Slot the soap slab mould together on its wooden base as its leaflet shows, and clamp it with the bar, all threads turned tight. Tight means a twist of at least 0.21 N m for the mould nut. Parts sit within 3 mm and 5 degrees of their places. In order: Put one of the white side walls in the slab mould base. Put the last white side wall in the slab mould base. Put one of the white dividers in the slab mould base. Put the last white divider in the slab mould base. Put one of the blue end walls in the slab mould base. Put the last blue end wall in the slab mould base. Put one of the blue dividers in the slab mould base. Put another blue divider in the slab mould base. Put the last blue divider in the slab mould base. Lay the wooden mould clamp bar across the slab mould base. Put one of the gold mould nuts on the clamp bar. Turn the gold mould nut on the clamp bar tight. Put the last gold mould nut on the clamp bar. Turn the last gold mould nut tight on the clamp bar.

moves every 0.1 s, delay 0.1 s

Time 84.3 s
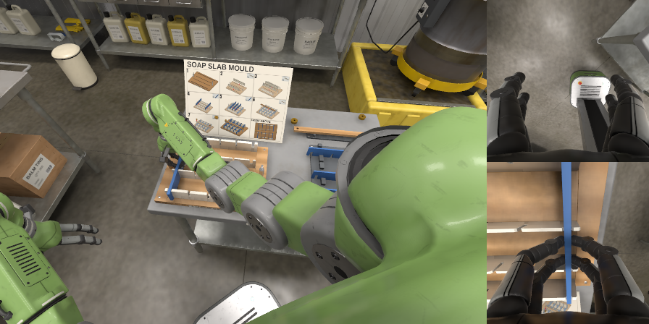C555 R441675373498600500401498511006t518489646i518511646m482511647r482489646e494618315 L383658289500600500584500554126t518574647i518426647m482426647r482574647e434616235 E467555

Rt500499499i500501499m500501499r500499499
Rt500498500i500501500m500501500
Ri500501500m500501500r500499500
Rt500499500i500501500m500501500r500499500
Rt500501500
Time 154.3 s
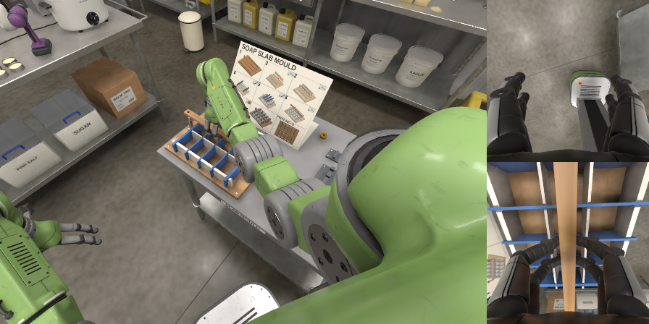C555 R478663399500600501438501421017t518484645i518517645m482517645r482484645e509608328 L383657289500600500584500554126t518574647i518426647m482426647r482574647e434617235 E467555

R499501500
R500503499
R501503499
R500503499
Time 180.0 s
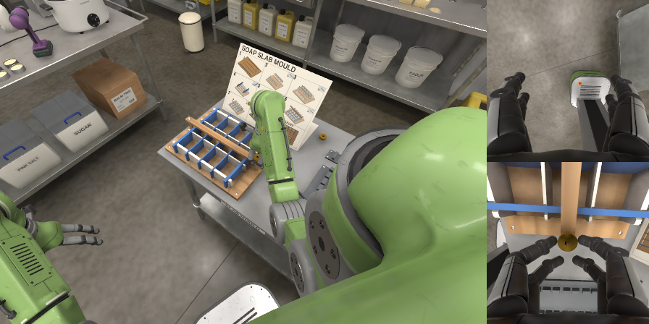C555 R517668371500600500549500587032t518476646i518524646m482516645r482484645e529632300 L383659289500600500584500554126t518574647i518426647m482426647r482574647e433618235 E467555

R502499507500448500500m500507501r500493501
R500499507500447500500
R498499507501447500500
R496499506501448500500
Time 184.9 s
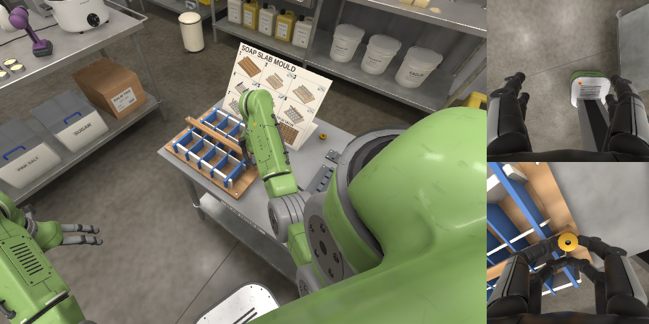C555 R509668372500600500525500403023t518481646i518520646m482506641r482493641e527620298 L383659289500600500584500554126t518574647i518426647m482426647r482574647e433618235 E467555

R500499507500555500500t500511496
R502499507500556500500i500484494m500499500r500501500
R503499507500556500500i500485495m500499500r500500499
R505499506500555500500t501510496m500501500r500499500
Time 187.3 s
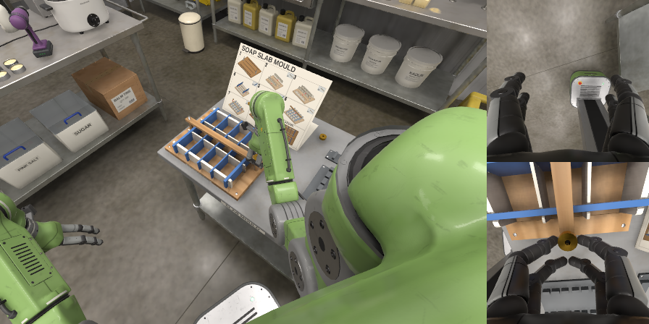C555 R516668370500600500565500576028t518478647i518522647m482508642r482491642e529633299 L383659289500600500584500554126t518574647i518426647m482426647r482574647e433619235 E467555

R503499503500471500500t500495500i500505500m500509502r500491502
R503499505500460500500i500505500m500513503r500487503
R502499506500452500500m500513503r500488503
R501499506500448500500m500510503r500491503
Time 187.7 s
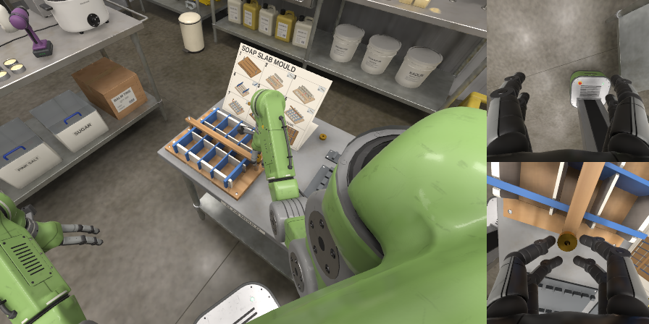C555 R517668372500600500521500598037t518473647i518527647m482518644r482481644e529632300 L383659289500600500584500554126t518574647i518426647m482426647r482574647e433619235 E467555

R500499507500447501500m500506502r500494502
R498499507500447501500m500504501
R496499506501447500500
R495499505501448500500
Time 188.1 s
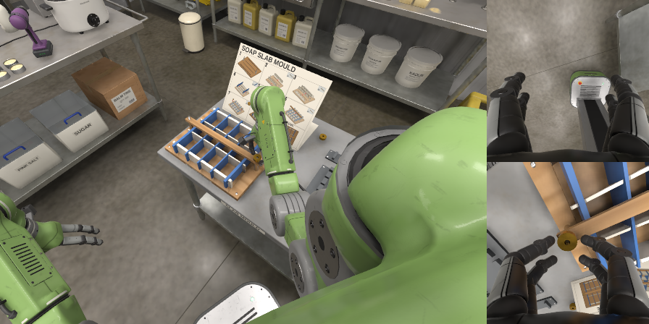C555 R517668375500600499445501583039t518473647i518528647m482526647r482474647e529628303 L383659289500600500584500554126t518574647i518426647m482426647r482574647e433619235 E467555

R494499504500448500500
R493499502500447500500
R493499501501447500500
R492499499500448501500
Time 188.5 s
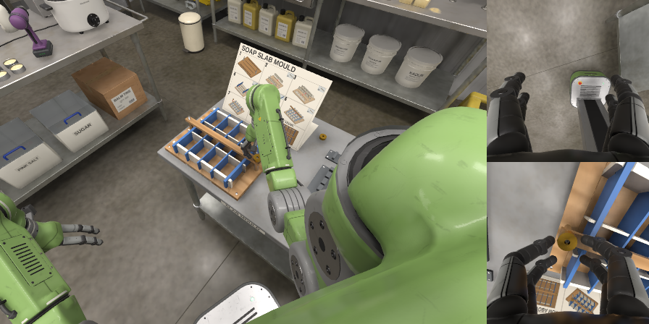C555 R514668377500600500402500518039t518473647i518528647m482527647r482473647e528625304 L383659289500600500584500554126t518574647i518426647m482426647r482574647e433619235 E467555

R492499497500447500500
R493499496501447500500
R494499495500448500500
R494499494500448500500
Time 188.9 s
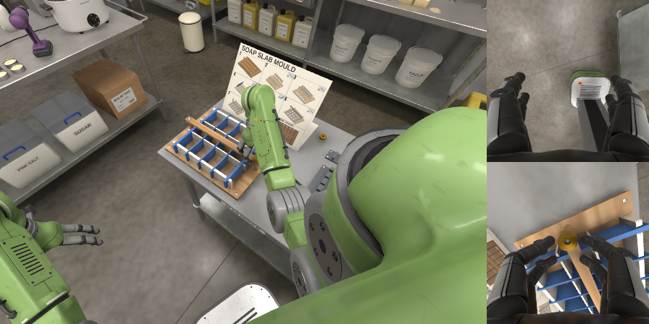C555 R510668376500600500425500434039t518473647i518528647m482527647r482473647e527622303 L383659289500600500584500554126t518574647i518426647m482426647r482574647e433619235 E467555

R496500493500447500500
R497500491500447500500
R499499491500448500500
R500499491500448500500
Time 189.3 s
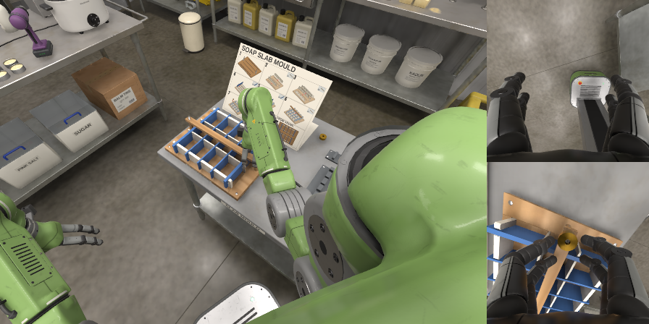C555 R509668373500600500485500401039t518473647i518528647m482527647r482473647e527620300 L383659289500600500584500554126t518574647i518426647m482426647r482574647e433619235 E467555

R502499491500447500500
R504499492500447500500
R505499493500447500500
R506499494500447500500
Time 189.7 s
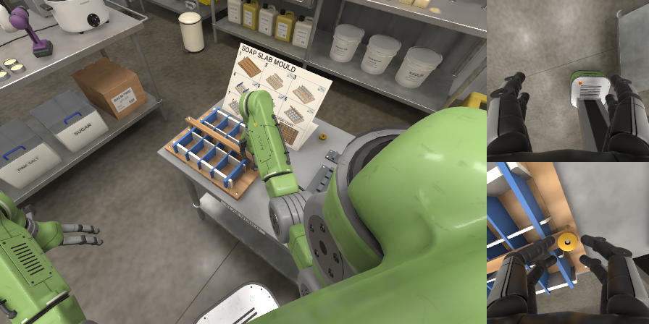C555 R510668370500600500568500427039t518473647i518528647m482527647r482473647e528617296 L383659289500600500584500554126t518574647i518426647m482426647r482574647e433619235 E467555

R507500495500448500500
R508500496500447500500
R508499497500447500500
R508499499500447500500
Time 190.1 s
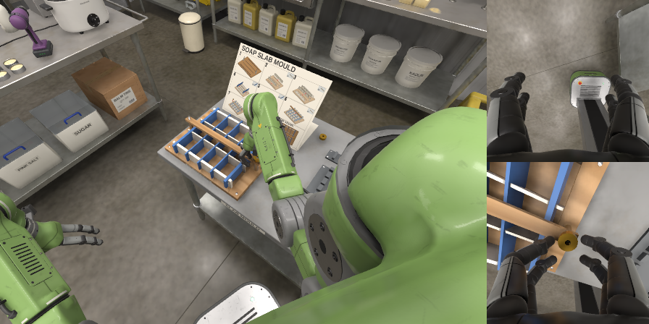C555 R512668369500600500599500488039t518473647i518528647m482527647r482473647e529614294 L383659289500600500584500554126t518574647i518426647m482426647r482574647e433619235 E467555

R508500500499449500500e502498502
R507500502500456500500e501498503 Le499502501
R505499503500466500500
R503499501500480500500
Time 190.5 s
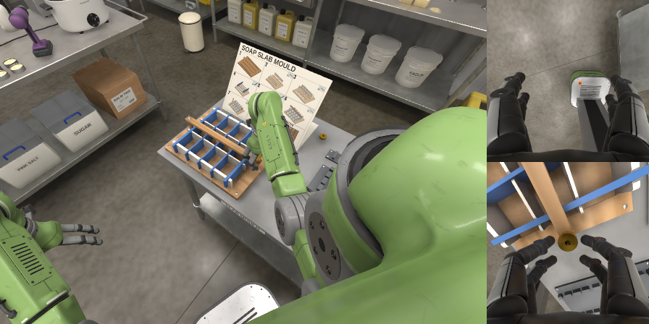C555 R515668369500600500583500556039t518473647i518528647m482527647r482473647e530612294 L383659289500600500584500554126t518574647i518426647m482426647r482574647e433619235 E467555

hold
hold
hold
Rt500506500i500495500m500495500r500505500
R500499499500501500500
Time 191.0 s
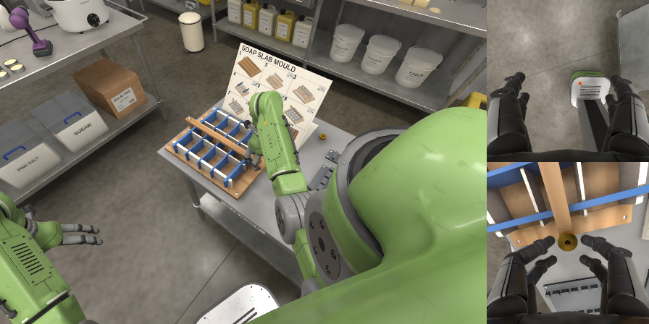C555 R516668370500600500576500565038t518473647i518528647m482527647r482473647e530611294 L383659289500600500584500554126t518574647i518426647m482426647r482574647e433619235 E467555

R500499499500504500500t500506500i500495500m500495500r500505500
R499499498500509500500t500505500i500495500m500495500r500505500
R497499497500521500500t500501500i500495500m500495500r500504500
R496500497500534500500t500508497i500490497m500491497r500510497
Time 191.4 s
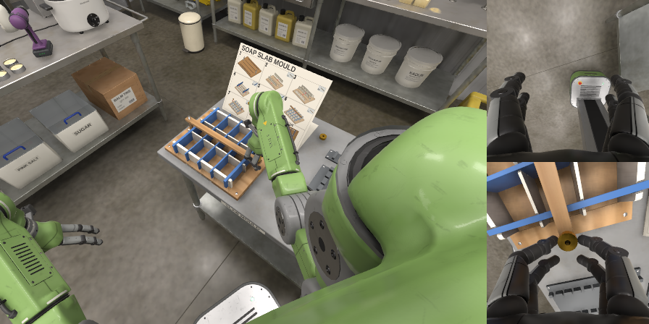C555 R515668369500600500580500559028t518479647i518523647m482522647r482479647e530611294 L383659289500600500584500554126t518574647i518426647m482426647r482574647e433619235 E467555

R494500497500545500500t500514494i500480492m500482493r500518492
R492499498500552500500t500519492i500474488m500477489r500523489
R492499500500555500500m500483492r500517492
R492499501500556500500t500518493i500475489m500490496r500510496
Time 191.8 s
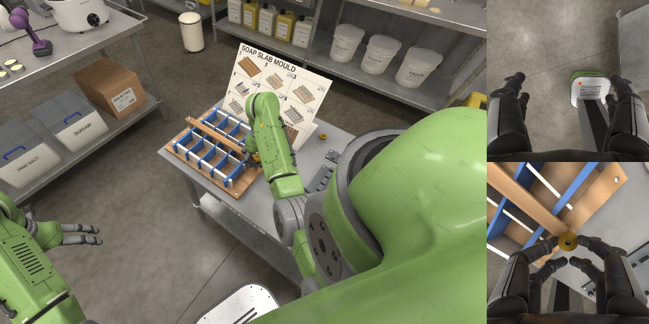C555 R513668369500600500600500500023t518481646i518520646m482506641r482494641e529615294 L383659289500600500584500554126t518574647i518426647m482426647r482574647e433619235 E467555

R493499503501556500500t500516494i500478492m500494498r500507498
R494499504501555500500t501514495i500480493m500496499r500504499
R495499505500555500500t501513496i500483494m500498499r500502500
R496499506500556500500t500511497i500485495m500499500r500500501
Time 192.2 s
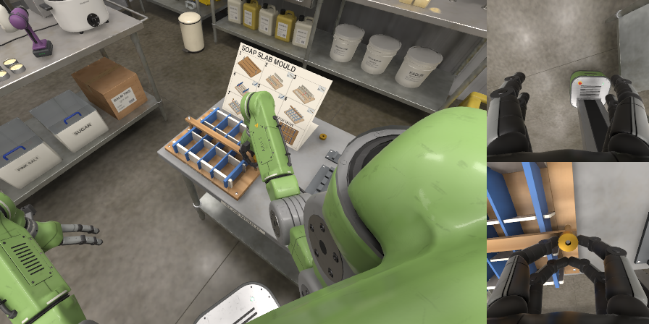C555 R510668370500600500566500425023t518481646i518520646m482507642r482495642e528619296 L383659289500600500584500554126t518574647i518426647m482426647r482574647e433619235 E467555

R498499507500556500500t500509497i500487496m500502501r500498501
R500499507500556500500t500507498i500490497m500504502r500496502
R501499507500556500500t500506498i500492498m500506502r500494502
R503499507500555500500t500505498i500494498m500506502r500494502
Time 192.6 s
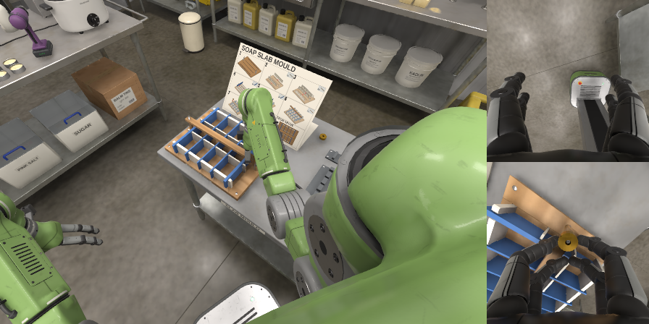C555 R509668374500600500477500403024t518480647i518521647m482509643r482492643e527622301 L383659289500600500584500554126t518574647i518426647m482426647r482574647e433619235 E467555

R505499506500556500500t500504499i500495499m500506502r500494502
R506500505500556500500
R507500503500555500500t500506498i500492498m500499500r500501500
R507499502500556500500t500508498i500491497m500497499r500503499
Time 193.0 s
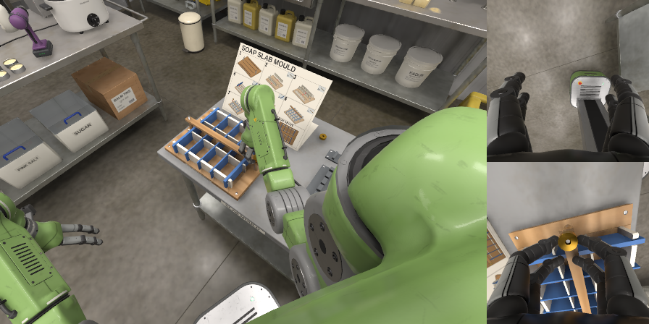C555 R510668377500600500418500443025t518480647i518521647m482515645r482486646e527625304 L383659289500600500584500554126t518574647i518426647m482426647r482574647e433619235 E467555

R508499500500556500500
R508499498500556500500t500507498r500501499
R508499497500555500500t500506498i500494498m500501500r500499500
R507500495500555500500i500495499m500503501r500497501
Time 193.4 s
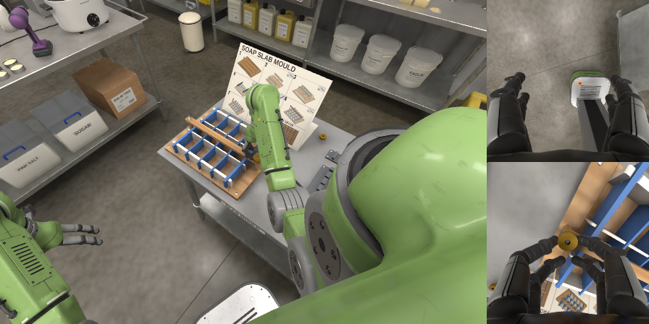C555 R514668377500600500403500524024t518480647i518521647m482513645r482488645e528628305 L383659289500600500584500554126t518574647i518426647m482426647r482574647e433619235 E467555

R506500494500556500500t500505498i500496499
R505499493500556500500
R503499492500556500500t500507498i500493498m500499499r500501499
R502500491500556500500t500510497i500490497m500495498r500505498
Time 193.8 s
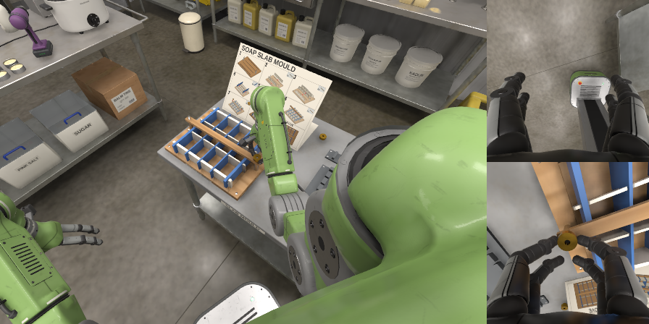C555 R517668375500600500453500588025t518479647i518521647m482515645r482486645e529631304 L383659289500600500584500554126t518574647i518426647m482426647r482574647e433619235 E467555

R500500491500555500500t500511496i500488496m500494497r500506497
R499499491500554499500m500494498r500506498
R498499493500546499500t501510497m500497499r500503499
R497499495500535500500t500507498i500492497m500499500r500501500
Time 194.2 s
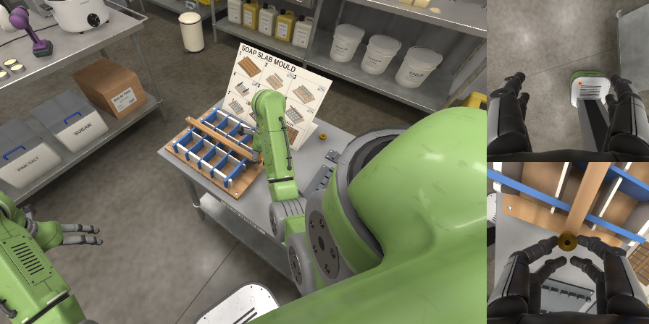C555 R517668371500600500542500591024t518480647i518520647m482509643r482492643e529634300 L383659289500600500584500554126t518574647i518426647m482426647r482574647e433619235 E467555

R499499497500520501500t500502499i500497499m500501500r500499500
Rt500499500i500501500m500502500r500498500
R500499499500499500500t500498500i500501500m500503501r500497501
R500499500500494500500t500498500i500502500m500504501r500496501
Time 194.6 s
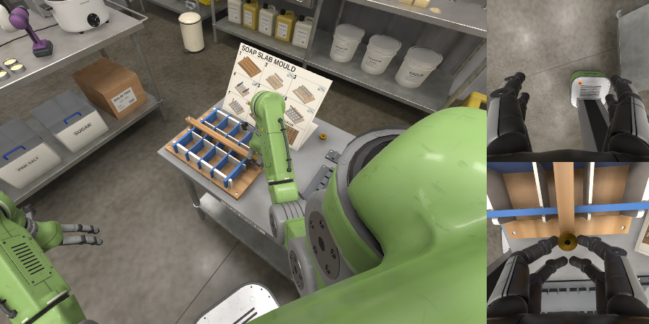C555 R516668370500600500563500578027t518478647i518521647m482510643r482491643e529634299 L383659289500600500584500554126t518574647i518426647m482426647r482574647e433619235 E467555

R502500501500484500500t500498500i500502500m500504501r500496501
R503500503500472500500t500495500i500505500m500508501r500491501
R503499505500460500500t500495500i500505500m500511502r500488502
R502499506500451500500m500511502r500488502
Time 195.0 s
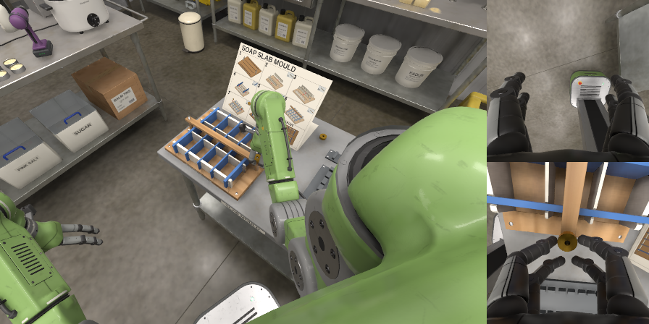C555 R517668371500600500543500590032t518476647i518524647m482514644r482486644e529633300 L383659289500600500584500554126t518574647i518426647m482426647r482574647e433619235 E467555

R500499506500448500500m500509502r500491502
R499499507501448500500
R498499506501448500500r500497501
R496499505500448500500t501500500
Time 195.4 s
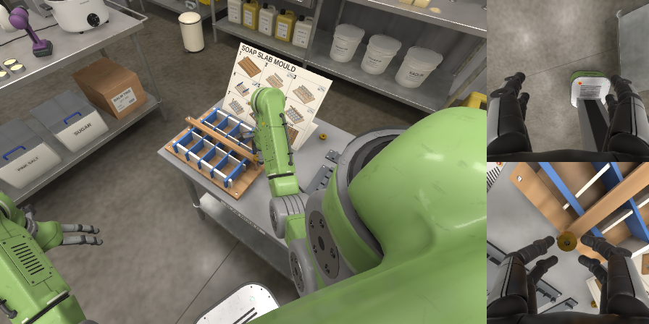C555 R517668374500600500469500595039t518472647i518528647m482526646r482474646e529630302 L383659289500600500584500554126t518574647i518426647m482426647r482574647e433619235 E467555

R495499505500448500500m500501500
R494499504501448500500
R493499502501448500500
R493499501500448500500
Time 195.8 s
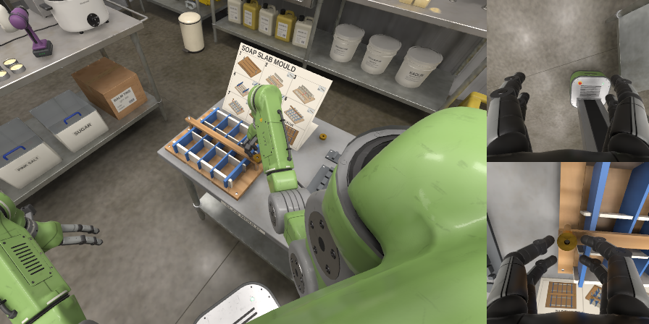C555 R514668377500600500406500535039t519472647i518528647m482527646r482473647e528626304 L383659289500600500584500554126t518574647i518426647m482426647r482574647e433619235 E467555

R492499499500448500500
R492499497500448500500
R493499496500448500500
R494499495500448500500
